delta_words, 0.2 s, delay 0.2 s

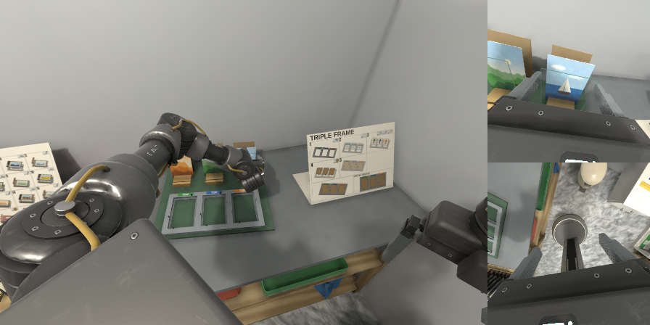R 274 324 112, 0 100 0, 74 0 -67, 110. L 11 593 703, -9 32 94, 100 0 9, 99. Head 42 41. Camera 733, 0 66 75, 100 0 0

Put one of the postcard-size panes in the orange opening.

R right 0 L up 16 away 1 tipaway 0 close 6
